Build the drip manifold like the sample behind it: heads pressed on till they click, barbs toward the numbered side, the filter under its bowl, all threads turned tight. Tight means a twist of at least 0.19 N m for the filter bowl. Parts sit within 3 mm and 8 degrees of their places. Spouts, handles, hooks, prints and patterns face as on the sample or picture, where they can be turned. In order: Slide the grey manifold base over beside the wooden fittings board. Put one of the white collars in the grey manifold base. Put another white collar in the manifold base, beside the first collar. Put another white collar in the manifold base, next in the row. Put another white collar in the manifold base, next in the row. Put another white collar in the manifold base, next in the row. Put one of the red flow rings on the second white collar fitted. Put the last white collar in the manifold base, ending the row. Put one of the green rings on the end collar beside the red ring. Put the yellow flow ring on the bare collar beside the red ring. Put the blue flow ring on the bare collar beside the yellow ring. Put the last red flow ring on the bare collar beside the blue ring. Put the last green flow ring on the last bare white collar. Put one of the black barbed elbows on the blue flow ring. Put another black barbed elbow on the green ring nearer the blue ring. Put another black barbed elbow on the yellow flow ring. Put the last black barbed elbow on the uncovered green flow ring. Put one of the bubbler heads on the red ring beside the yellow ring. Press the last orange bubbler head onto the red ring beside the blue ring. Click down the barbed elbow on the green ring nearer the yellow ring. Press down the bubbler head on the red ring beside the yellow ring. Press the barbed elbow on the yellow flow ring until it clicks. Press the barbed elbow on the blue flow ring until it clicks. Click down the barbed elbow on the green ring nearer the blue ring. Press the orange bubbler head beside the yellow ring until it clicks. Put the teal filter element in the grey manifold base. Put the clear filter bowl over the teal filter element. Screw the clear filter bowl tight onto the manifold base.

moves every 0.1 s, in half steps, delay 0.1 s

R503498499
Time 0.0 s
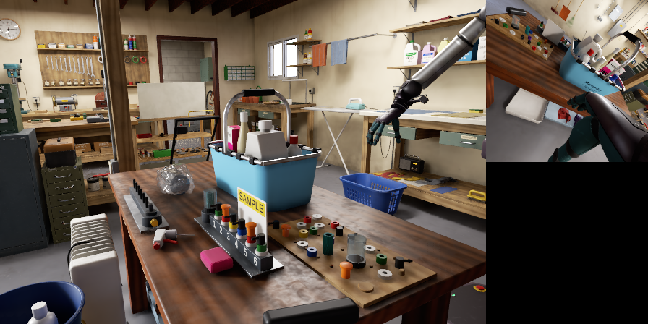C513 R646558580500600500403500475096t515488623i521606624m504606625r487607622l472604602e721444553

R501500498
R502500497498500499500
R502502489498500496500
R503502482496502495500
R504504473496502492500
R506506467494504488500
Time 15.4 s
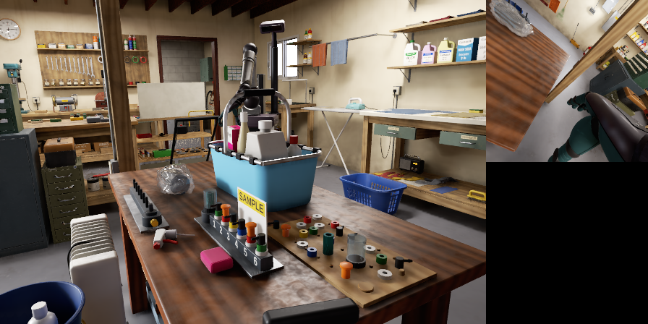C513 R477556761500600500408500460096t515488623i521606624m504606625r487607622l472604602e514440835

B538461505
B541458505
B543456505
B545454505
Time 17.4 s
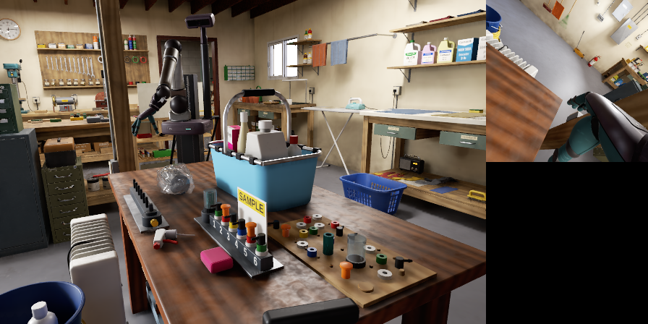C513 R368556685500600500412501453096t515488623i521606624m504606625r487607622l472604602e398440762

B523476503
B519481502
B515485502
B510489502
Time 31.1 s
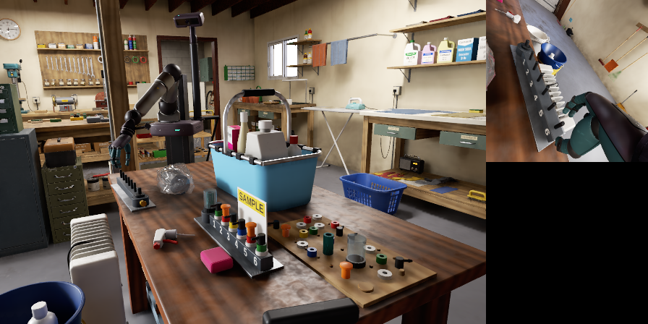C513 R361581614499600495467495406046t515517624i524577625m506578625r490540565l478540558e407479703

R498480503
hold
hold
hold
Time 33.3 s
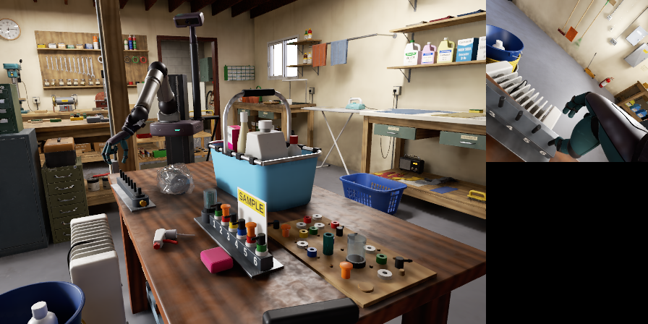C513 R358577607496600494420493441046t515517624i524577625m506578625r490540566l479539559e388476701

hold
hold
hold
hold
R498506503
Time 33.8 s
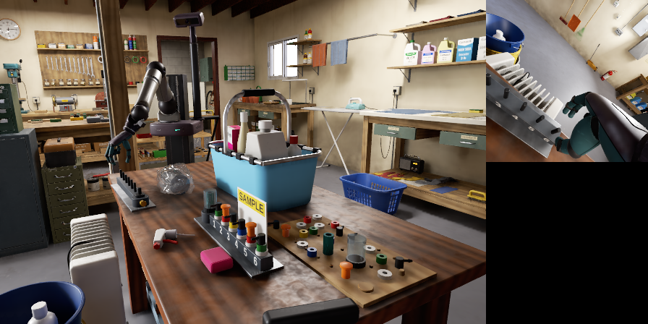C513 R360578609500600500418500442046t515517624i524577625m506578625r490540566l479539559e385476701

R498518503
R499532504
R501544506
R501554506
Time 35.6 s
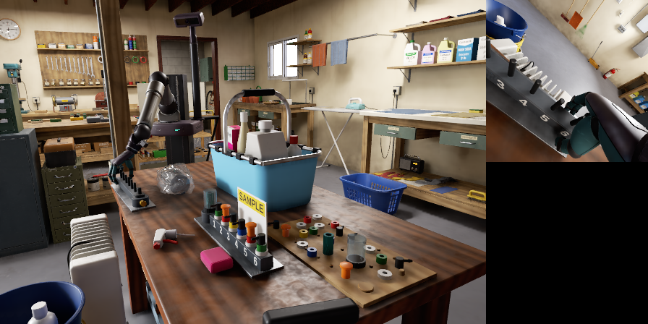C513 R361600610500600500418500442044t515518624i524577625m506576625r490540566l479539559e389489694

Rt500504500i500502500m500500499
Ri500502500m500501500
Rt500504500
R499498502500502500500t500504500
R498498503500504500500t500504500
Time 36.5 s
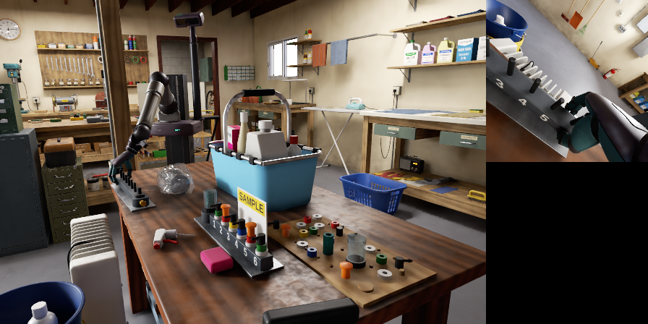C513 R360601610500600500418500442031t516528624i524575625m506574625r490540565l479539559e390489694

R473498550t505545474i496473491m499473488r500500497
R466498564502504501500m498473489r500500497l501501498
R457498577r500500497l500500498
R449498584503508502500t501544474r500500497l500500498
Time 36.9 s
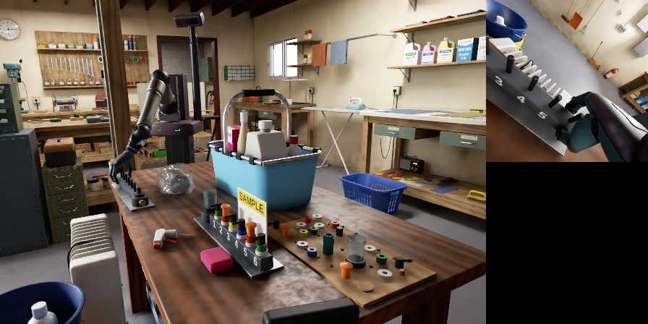C513 R359601614500600499419500442029t522530624i524575625m508574625r490540561l479540555e391486696

R447498587504510501500e499472516
R446498589i498473492r500501497l500501498e501474516
R446498592503510502500e504476515
R445498593503510502500e511480515
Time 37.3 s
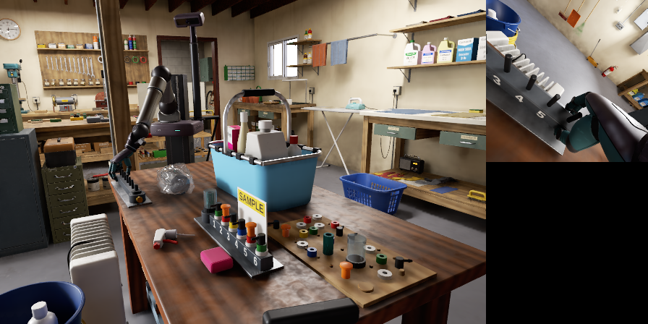C513 R354601625501600499418500443029t524530624i524574625m506573625r490540558l479540553e393481699

R445498593502512501500r499501499l500501499e513482514
R445498593502512501500e516486511
R447498595503512502500e518490510
R445498593503514502500r500502499e519494508
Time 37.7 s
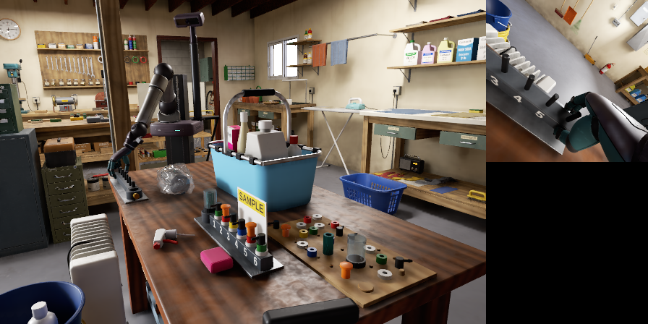C513 R348601637501600498416500446029t525530624i525574625m506573625r490542557l478541551e396478701

R448498593504514501500e520498506
R449498596504516501500e521500505
R452498598503518502500e524502504
R458500600503522502500e525504505
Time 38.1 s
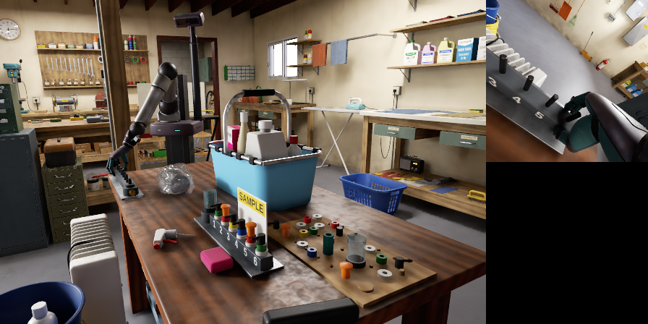C513 R342601650501600499414500449029t525529624i525574625m506573625r490543556l478541551e401477703

R470498600503524502500
R481498601503528502500
R496498601503532502500
R510498599504534501500
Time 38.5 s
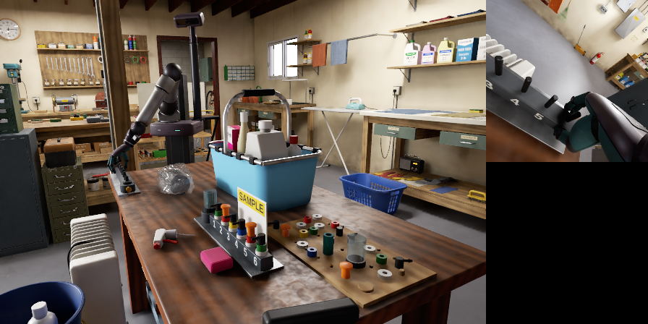C513 R339601662501600499409500458029t524529624i525574625m506574625r490543556l478541551e408478704

R521498597504536501500
R530500591503538499500
R539500585502538501500
R546500581504538501500e515474527
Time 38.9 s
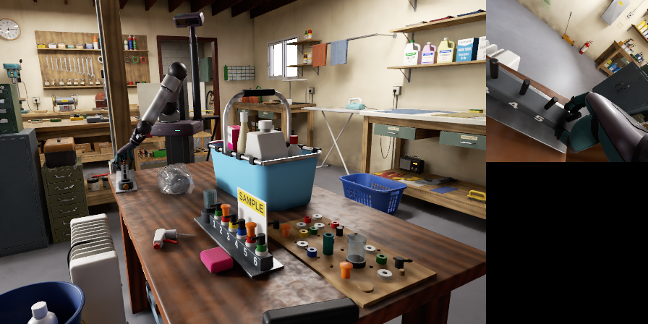C513 R342601675500600499403500474030t522529624i525573625m507575626r490543556l478541551e414477708

R554500574504538501500e510472528
R559498570503536499500e507470529
R560500561503532499500e511476527
R557498554503526499500
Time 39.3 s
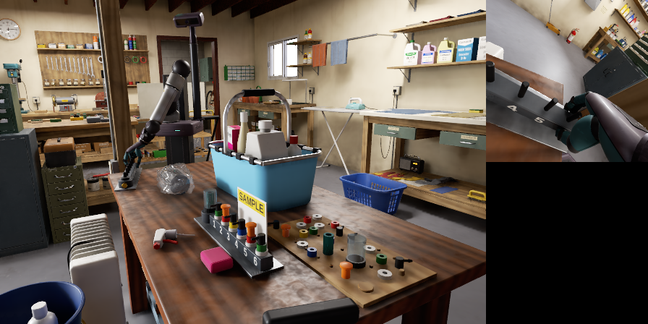C513 R351601684500600499400500493030t520530624i526574625m507576626r490543556l478541551e418473713

R547500545503520499500
R537498538503514499500
R524498529
R516498523
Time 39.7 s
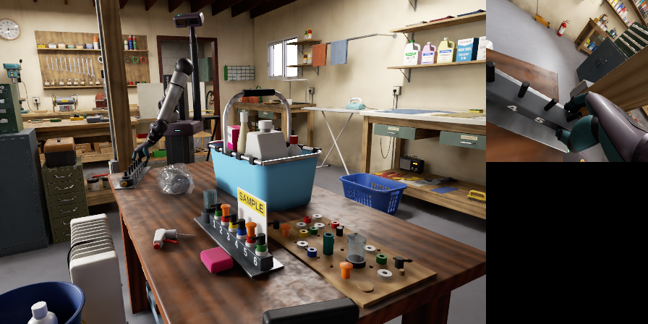C513 R360601690499600499400499503030t520530624i525574625m507576626r490543556l478541551e421471717

hold
hold
hold
R498498511501504498500
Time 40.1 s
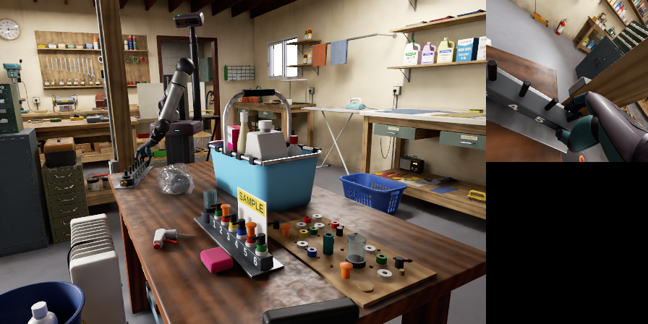C513 R362601691499600499400499504030t520530624i525574625m506576626r490543556l478541551e422471718

hold
hold
hold
R497498508t505552466i496471490m499469486
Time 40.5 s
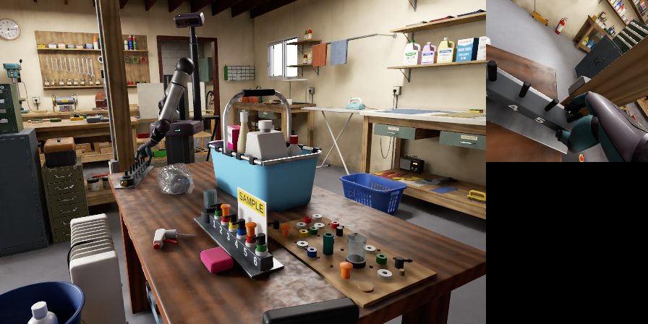C513 R362601692500600499400500505030t519529624i524573625m506575626r490543556l478541551e422470718

R502498508500506500500t505553464i496470489m499468485
R510498510502510501500t506554463
R522498510501516498500
R539498507501520498500
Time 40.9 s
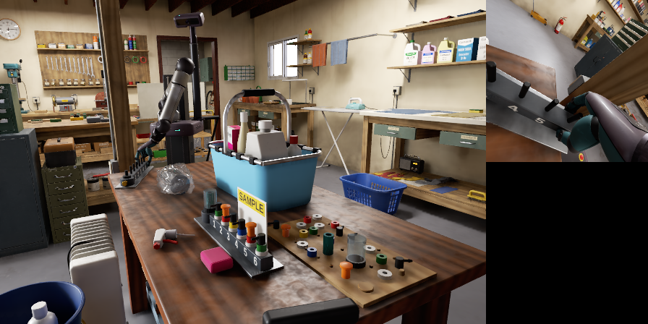C513 R362601692500600499400500506030t519529624i524573625m510574626r490543556l478541551e422470718

R555498509501524498500m492467485
R566498509500528500500
R571498510501530498500
R567498512501528498500t507552464m492465484
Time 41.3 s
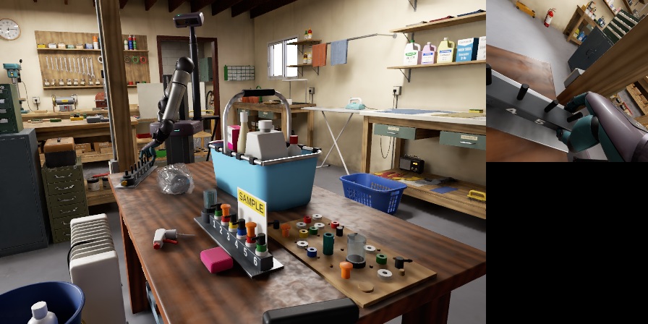C513 R369601693499600500402499520029t518530624i525573625m513575625r490543556l478541551e422470719

R558498511501524498500
R543498512501518498500
R526498515t511553463
hold
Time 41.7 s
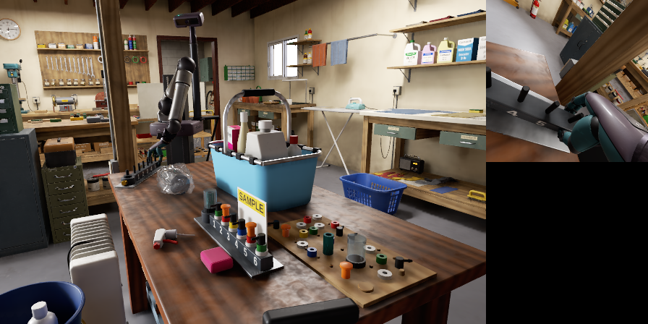C513 R378601693499600500405499532030t515530624i524573625m507576626r490543556l478541551e424470721

hold
R505498511
hold
hold
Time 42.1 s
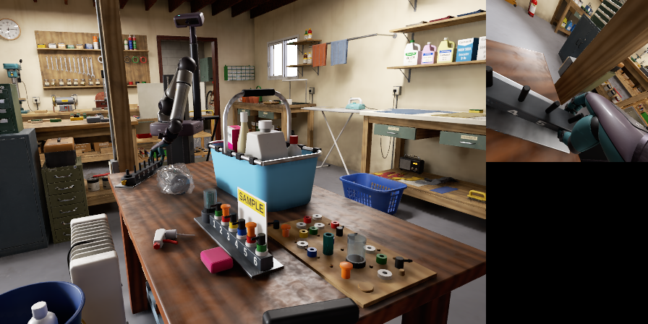C513 R380601693499600500406499533030t516530624i523573625m506576626r490543556l478541551e424469721

hold
B498502499
Rt512554462m500466484 B493509498
B486518497
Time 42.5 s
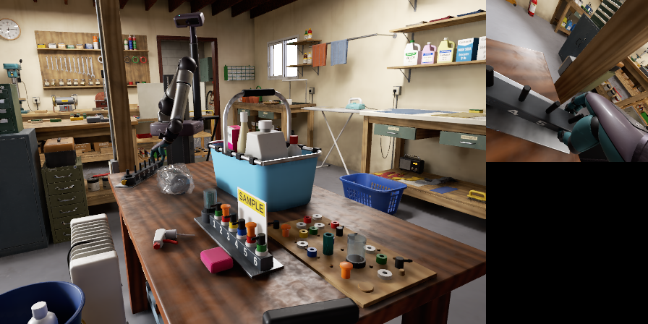C513 R381601694500600500406500534030t515529624i523573625m505575626r490543556l478541551e424469721

B478528496
Rt506553464 B472536495
B467543494
B463547493
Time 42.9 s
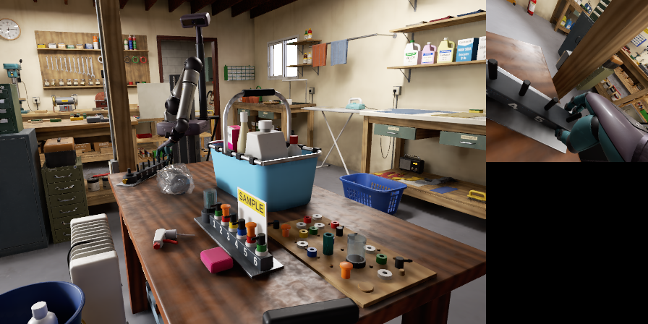C513 R391601699500600499406500534030t522529624i524573625m501574626r490543556l478541551e435469727

B461549493
R506500516501506498500 B461550493
B462549493
B464546493
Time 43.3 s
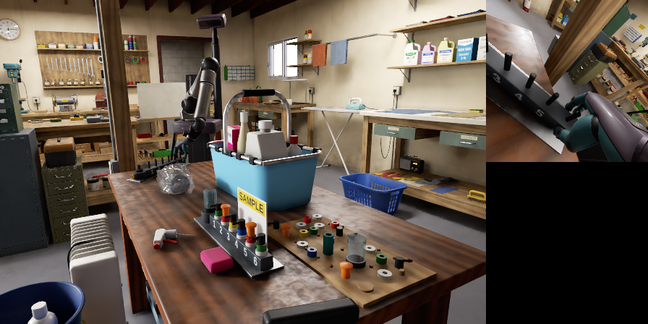C513 R413601712500600499407500537028t526531623i524574625m500572625r490543556l478541551e458469739

B468540494
B473534495
B480526496
B487517497
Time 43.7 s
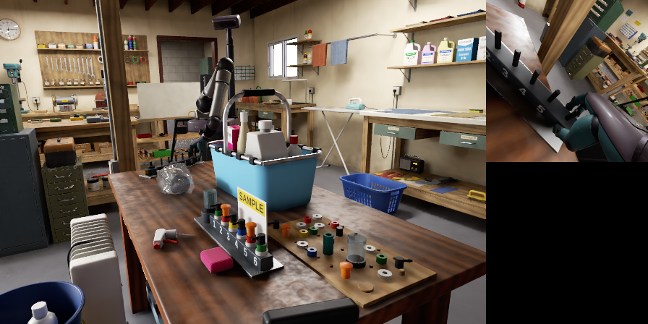C513 R432601723499600499408500540026t529532623i523576625m499571625r490543556l478541551e477469748

B494508498
B497505497
B496511491
Rt497550465i498466488m506472486 B491521482
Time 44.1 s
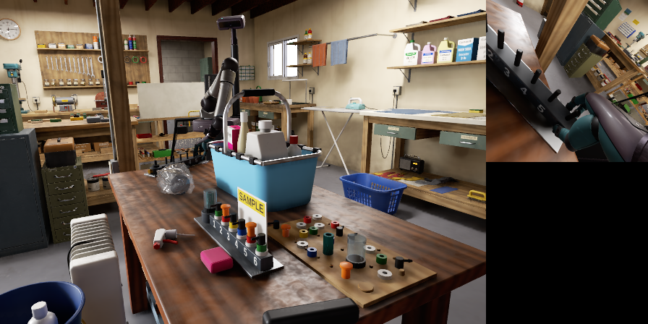C513 R437601726500600499409500541026t529532623i523576625m499570625r490543556l478541551e483469751

B486532474
B482541468
B479548463
B477553458
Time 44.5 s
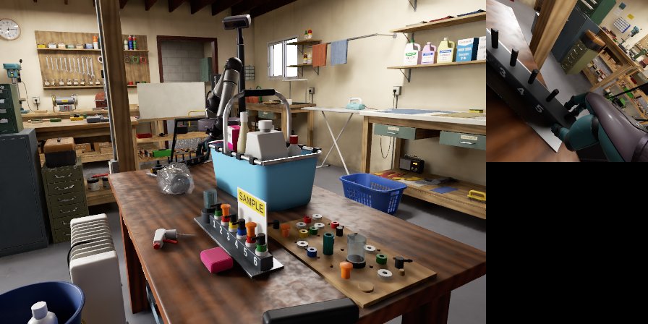C513 R443601729499600499412500547027t531532623i527576625m502571625r490543556l478541551e491469750

B476557454
B476560452
B475561451
B475561452
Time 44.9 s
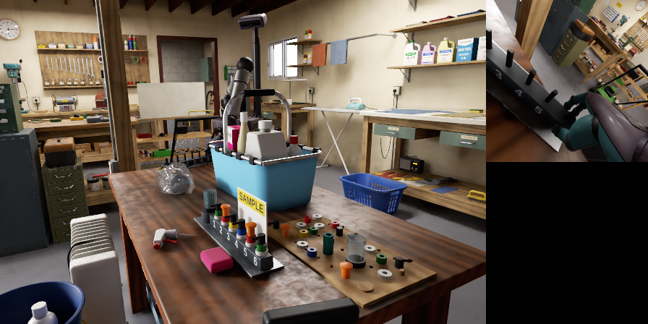C513 R455601733499600499418500557027t531532623i528575625m502572625r490543556l478541551e508469749

B476559453
B478555456
B480549460
B482543466
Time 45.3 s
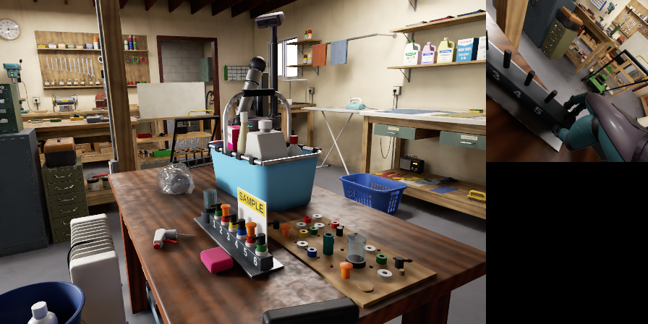C513 R473601736499600499428500569028t530532623i528575625m502573625r490543556l478541551e525469744

B485535472
B489526479
B493516486
B497507494
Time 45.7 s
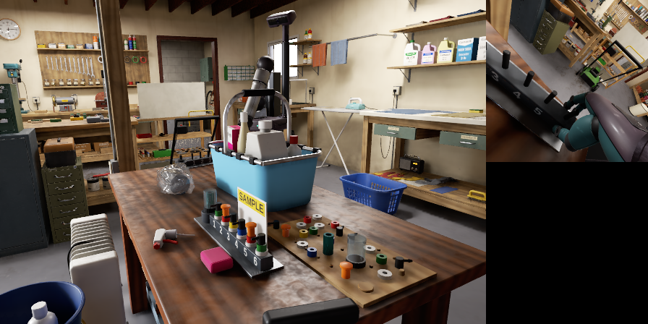C513 R483601737499600499434500575028t529531623i528575625m502573625r490543556l478541551e535469740

hold
hold
hold
hold
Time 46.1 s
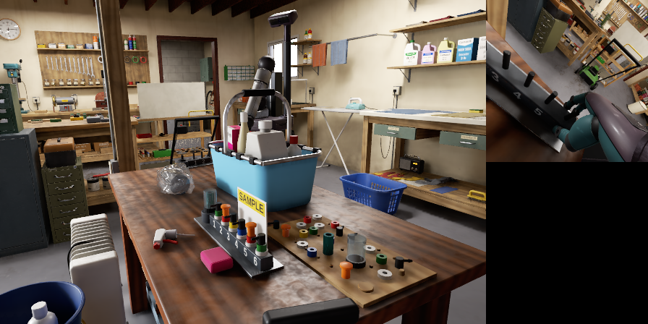C513 R484601737500600499435500576028t528531623i528575625m502572625r490543556l478541551e536469740

hold
hold
hold
hold
